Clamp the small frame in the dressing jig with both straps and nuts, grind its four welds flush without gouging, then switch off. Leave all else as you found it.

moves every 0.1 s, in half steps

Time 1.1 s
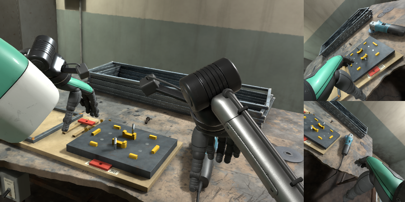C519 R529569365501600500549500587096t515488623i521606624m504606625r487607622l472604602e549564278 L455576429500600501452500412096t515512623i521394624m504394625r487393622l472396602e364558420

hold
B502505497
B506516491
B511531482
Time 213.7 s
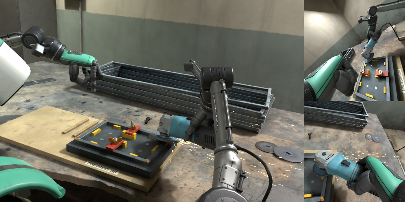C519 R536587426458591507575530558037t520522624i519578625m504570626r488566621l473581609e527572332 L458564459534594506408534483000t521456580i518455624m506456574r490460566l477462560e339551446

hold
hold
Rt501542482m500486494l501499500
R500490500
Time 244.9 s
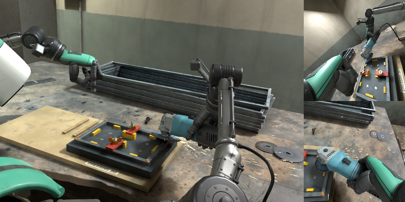C519 R537588427451587498568540561030t523527623i519578625m504566624r488565621l474568609e525571338 L458564459534594506408534483000t521456580i518455624m506456574r490460566l477462560e339551446

R502488499m500491496r500499500e500490506
Re498494507
hold
Rr500501500l500499500
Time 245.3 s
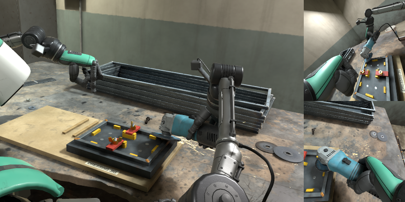C519 R537588427451587498568540561030t523527623i519578625m503566624r488564621l474568609e525570338 L458564459534594506408534483000t521456580i518455624m506456574r490460566l477462560e339551446

R499490498
hold
Rr500499500l501498500
hold
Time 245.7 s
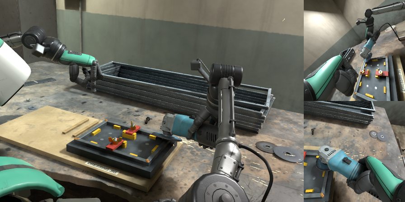C519 R537588427451587498569540561029t524527623i518579625m503566624r488565621l474568609e525570338 L458564459534594506408534483000t521456580i518455624m506456574r490460566l477462560e339551446

hold
Rt499536484r500501500l500500499
hold
hold
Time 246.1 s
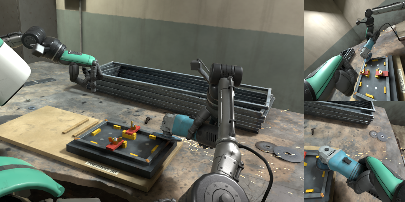C519 R537588427451587498569540561029t523527623i518579625m503566624r488565621l474568608e525570338 L458564459534594506408534483000t521456580i518455624m506456574r490460566l477462560e339551446

Rr500499500
hold
R498490494
R497490490r500501500l501499501
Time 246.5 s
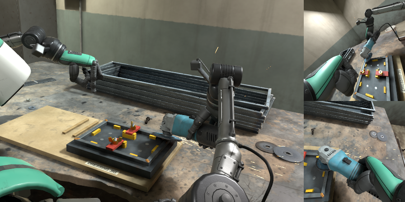C519 R537588427451587498569540561029t523528623i518579625m503566624r488564621l474568608e525570338 L458564459534594506408534483000t521456580i518455624m506456574r490460566l477462560e339551446

R495488488499498498500
R494488490
R492490491r500499500
hold
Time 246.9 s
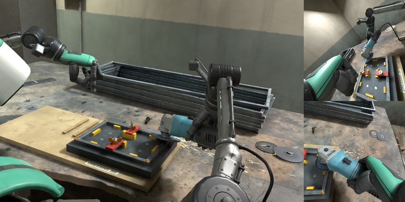C519 R536588426452588497568540561029t523527623i518578625m503566624r488565621l474568609e526571336 L458564459534594506408534483000t521456580i518455624m506456574r490460566l477462560e339551446

R496490495
Rt499536483r500501500l500498499
R497490497
R497492497
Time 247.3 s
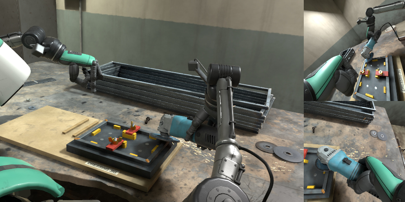C519 R535588425452587497568540561029t522527623i518578625m503566624r488565621l473568609e526571336 L458564459534594506408534483000t521456580i518455624m506456574r490460566l477462560e339551446

Rr500498500
hold
hold
Rr500503501
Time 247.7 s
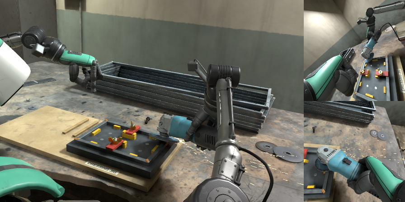C519 R535588425452587497568540561029t522527623i518578625m503566624r488564621l473568608e526571336 L458564459534594506408534483000t521456580i518455624m506456574r490460566l477462560e339551446

hold
hold
Rr500500499
hold
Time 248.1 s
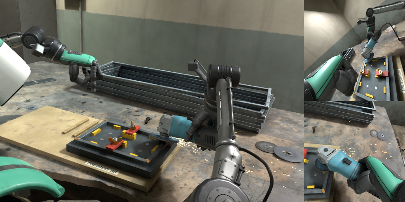C519 R535588425452587497568540561029t522527623i518578625m503566624r488566621l473568608e526571336 L458564459534594506408534483000t521456580i518455624m506456574r490460566l477462560e339551446

Rt501536483r500497499
Rr500496499
R502490499
R503490500r500500501
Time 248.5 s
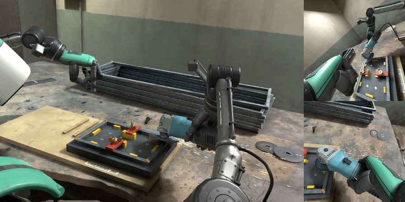C519 R535588425452587497568540561029t522527623i518578625m503566624r487563620l473568608e526571336 L458564459534594506408534483000t521456580i518455624m506456574r490460566l477462560e339551446

R503490500r500502501
R504490502
R504490502r500503501
R504490502r500501500
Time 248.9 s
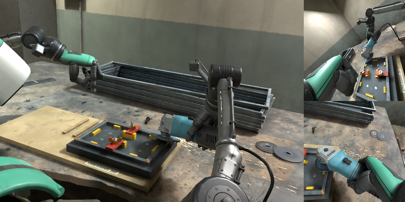C519 R536588426452587497568540561029t522527623i518578625m503566624r487566621l473568608e526571337 L458564459534594506408534483000t521456580i518455624m506456574r490460566l477462560e339551446

R503490500
R503490500499502498500
Rr500498499
R500490497497500497500
